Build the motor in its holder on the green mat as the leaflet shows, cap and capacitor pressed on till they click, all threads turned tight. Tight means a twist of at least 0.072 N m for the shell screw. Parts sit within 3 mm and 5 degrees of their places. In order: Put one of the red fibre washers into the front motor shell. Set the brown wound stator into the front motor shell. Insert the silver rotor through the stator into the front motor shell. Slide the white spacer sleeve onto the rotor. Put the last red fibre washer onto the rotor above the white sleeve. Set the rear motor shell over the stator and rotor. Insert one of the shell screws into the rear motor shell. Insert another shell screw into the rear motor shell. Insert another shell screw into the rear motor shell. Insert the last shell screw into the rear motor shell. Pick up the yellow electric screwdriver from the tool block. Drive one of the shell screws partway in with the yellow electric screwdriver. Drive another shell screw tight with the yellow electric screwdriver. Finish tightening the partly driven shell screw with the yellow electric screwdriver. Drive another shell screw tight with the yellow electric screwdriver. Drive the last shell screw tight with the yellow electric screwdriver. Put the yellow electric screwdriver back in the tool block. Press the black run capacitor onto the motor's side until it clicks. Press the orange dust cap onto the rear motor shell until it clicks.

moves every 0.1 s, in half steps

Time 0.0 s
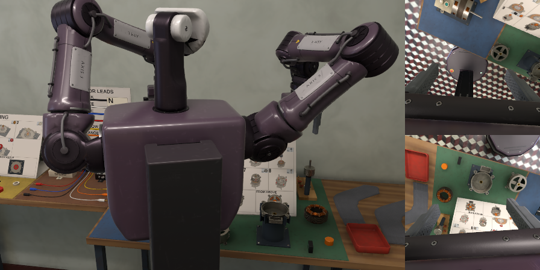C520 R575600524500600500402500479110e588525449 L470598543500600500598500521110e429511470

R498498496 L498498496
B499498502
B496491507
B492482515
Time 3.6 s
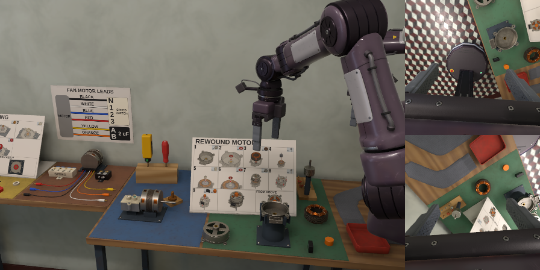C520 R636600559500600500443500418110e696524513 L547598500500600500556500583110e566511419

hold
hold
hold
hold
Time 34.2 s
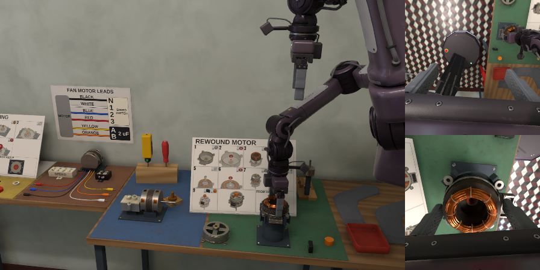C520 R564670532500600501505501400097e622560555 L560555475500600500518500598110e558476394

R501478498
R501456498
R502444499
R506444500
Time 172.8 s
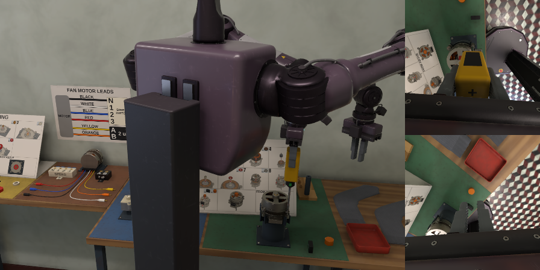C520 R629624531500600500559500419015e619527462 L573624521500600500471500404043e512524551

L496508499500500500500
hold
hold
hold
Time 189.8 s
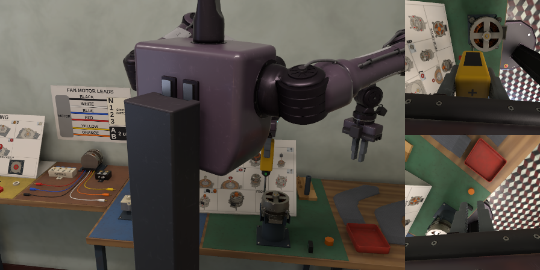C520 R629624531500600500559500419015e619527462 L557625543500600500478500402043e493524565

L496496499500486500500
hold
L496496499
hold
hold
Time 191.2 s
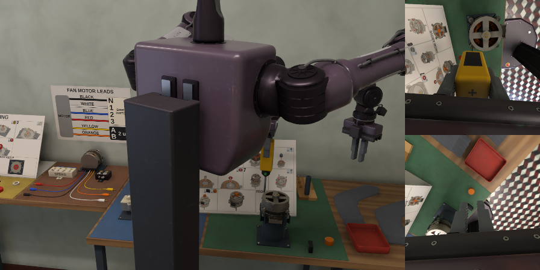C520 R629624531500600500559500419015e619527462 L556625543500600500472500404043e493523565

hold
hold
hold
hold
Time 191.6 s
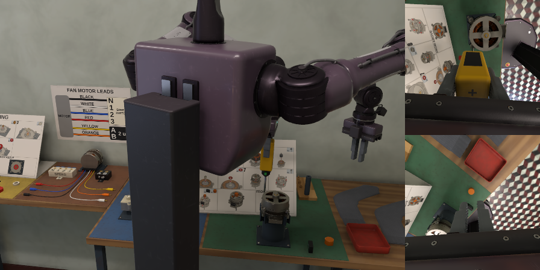C520 R629624531500600500559500419015e619527462 L557625543500600500472500404043e493523565

hold
hold
hold
hold
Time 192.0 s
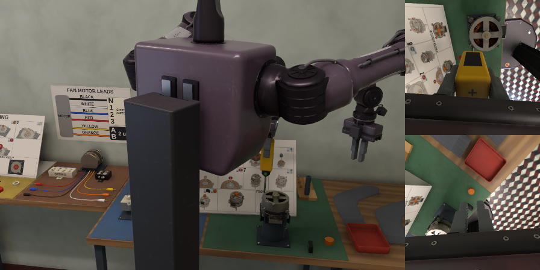C520 R629624531500600500559500419015e619527462 L557625543500600500473500404043e493523565

L496504499500498500500
L496502499502490499500
L496500499502484499500
L496498499500484500500
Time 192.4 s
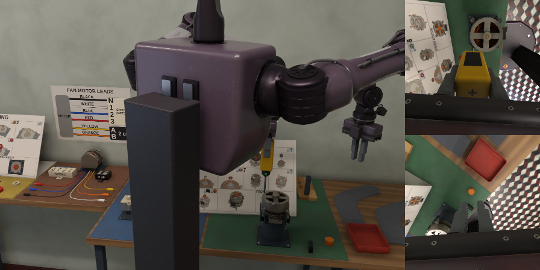C520 R629624531500600500559500419015e619527462 L557625543500600500480500402043e493523565

L496498499500490500500
L496498499
hold
hold
hold
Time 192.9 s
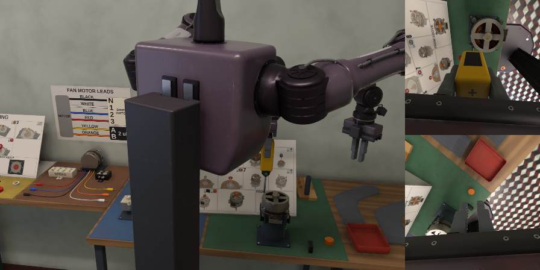C520 R629624531500600500559500419015e619527462 L556625543500600500484500401043e492524565

hold
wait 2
L496474499
L496448499
L492428500
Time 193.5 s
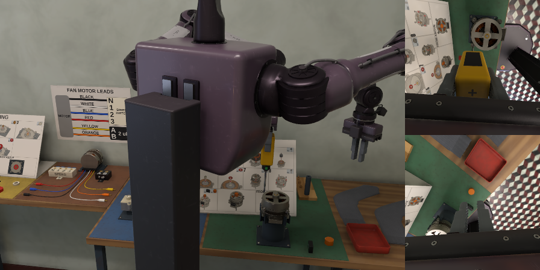C520 R629624531500600500559500419015e619527462 L556618543500600500484500401043e491521565

L481424505e472460495
L454448523e450470507
L425482539500498500500e427490522
L408506550e414504525
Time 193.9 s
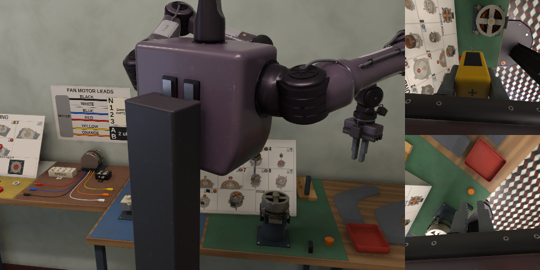C520 R629624531500600500559500419015e619527462 L545610549500600500485500401043e479515567

L404516553e411512522
L404520551e411516516
L405520548e411516509
L405518546501498502500e410518503
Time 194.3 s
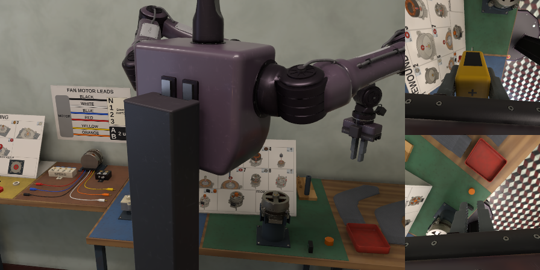C520 R629624531500600500559500419015e619527462 L524615561500600500485500401043e458518571

L405514546e408522498
L405510548e406522490
L404508551500498500500e408522481
L407506554500496500500e415526477
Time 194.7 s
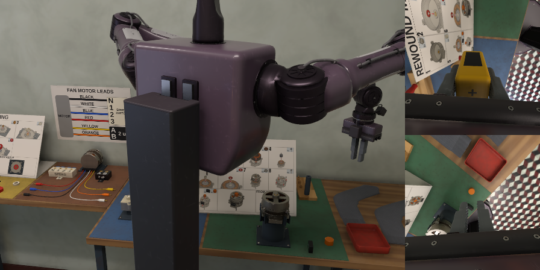C520 R629624531500600500559500419015e619527462 L503618572500600499486499401043e436523568

L410506559e425528475
L416508564502496501500e437528475
L421508567502494501500e451528478
L424508572e462524481
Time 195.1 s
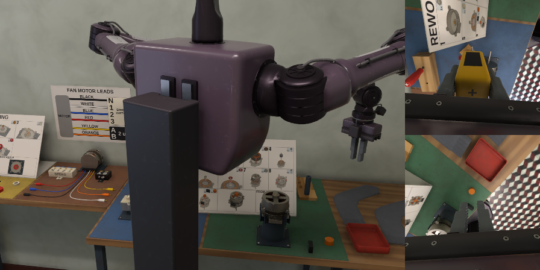C520 R628624531500600500559500419015e619527462 L484620587500600500490500401043e419531562

L427508574500496500500e475518486
L427508575500494500500
L428508577502494501500
L428508577502496501500
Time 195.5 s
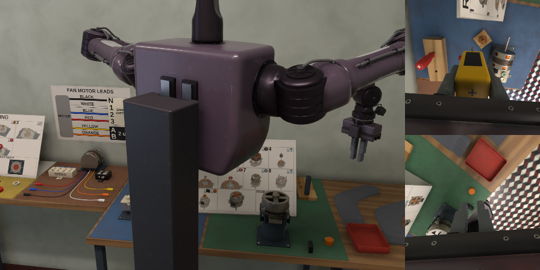C520 R628624531500600500559500419015e619527462 L468623605500600500493500400043e414535558

L430508577502496501500
L430508577502494499500
L429508575500494500500e524508520
L430510577501496502500e534506526
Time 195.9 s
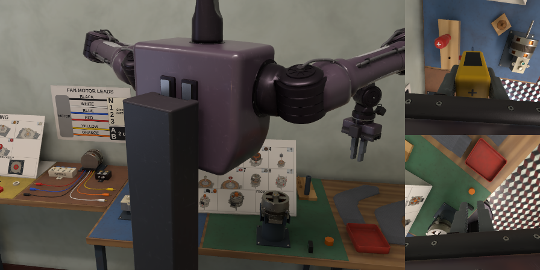C520 R628624531500600500559500419015e619527462 L451626622500600499497499400043e415537560

L431514574502496501500
L435518573502494499500
L441524566
L461528546502498501500
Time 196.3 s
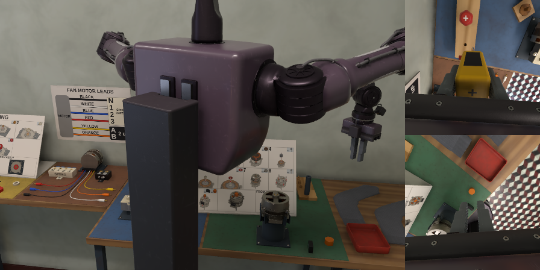C520 R628624531500600500559500419015e619527462 L437632638500600499500499400043e425539566

L480526524e541530522
L494514508
hold
L502494493
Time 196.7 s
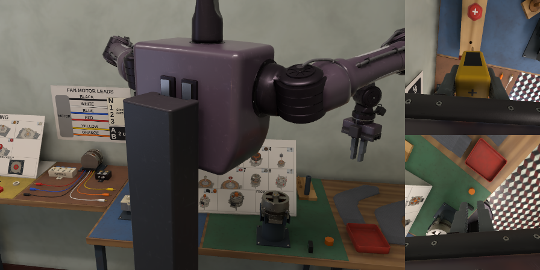C520 R628624531500600500559500419015e619527461 L435636640500600500500500400043e429542569

hold
L503496495500498500500
L509506504
L515516508
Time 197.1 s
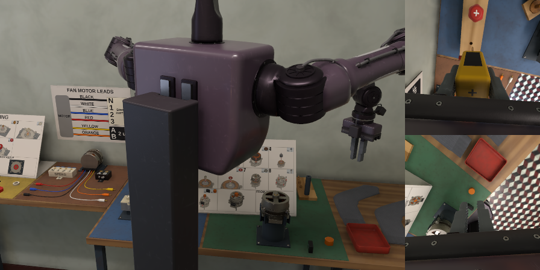C520 R628624531500600500559500419015e619527462 L436637641500600500501500400043e431543569

L512522505
L506524498
L500528494
L498532492
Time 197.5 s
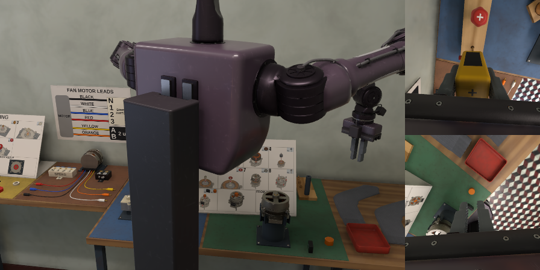C520 R628624531500600500559500419015e619527461 L437644642500600500501500400043e435547571

L498542494
L501550496
L501542496
L500526494
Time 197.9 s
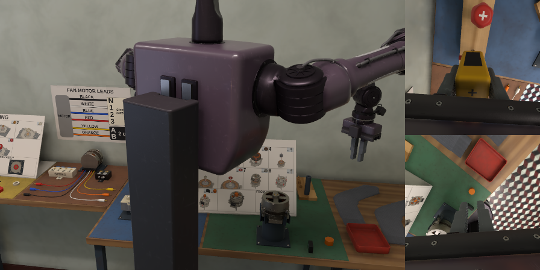C520 R628624532500600500559500419015e619527462 L437655643500600500501500400043e439553572

L500514494
L500506494
L500500494
L500498494502500499511
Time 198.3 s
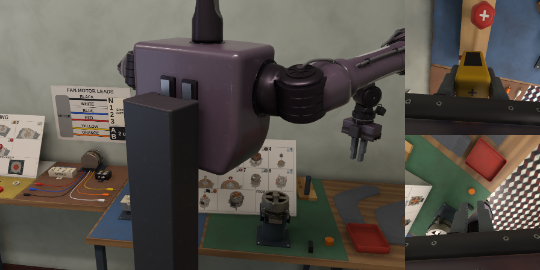C520 R628624531500600500559500419015e619527461 L437657642500600500501500400043e440556572

hold
L500496494500500500500
hold
hold
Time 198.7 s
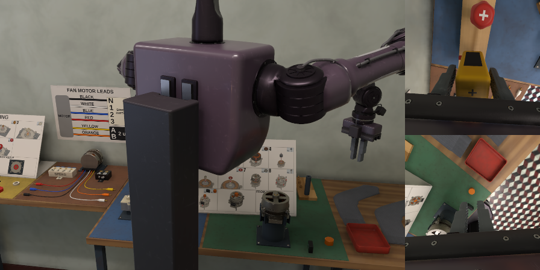C520 R628624531500600500559500419015e619527462 L437657642500600500501500400054e440555572

hold
hold
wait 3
L502496491
L504494491
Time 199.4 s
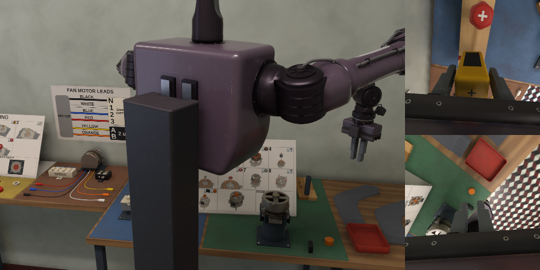C520 R628624531500600500559500419015e619527462 L437657642500600500501500400054e439555572

L504494491
hold
hold
R489500490500508500532 L500476494
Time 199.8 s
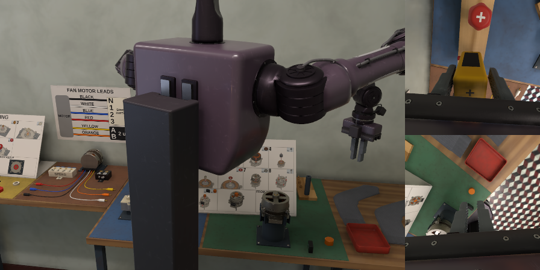C520 R628624531500600500558500419015e619527462 L438656642500600500501500400054e439555572

R475508484500516500500 L500452494
R463536477500524500500 L498432494
R453568471500530500500 L496422493
R450586470501532502500 L481432491
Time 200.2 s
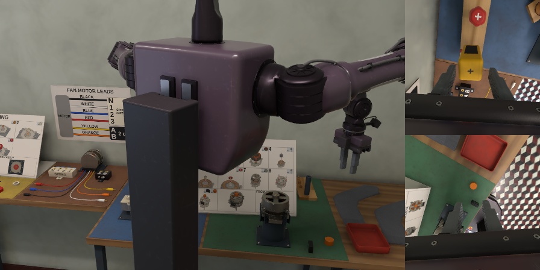C520 R619635527500600499542499409039e621532459 L437642641500600500501500400054e433547570

R452588474502534501500 L462458489
R452590474502534499500e501546510 L441498487
R452590474500532500500 L427532484
R450588474500532500500 L438560486
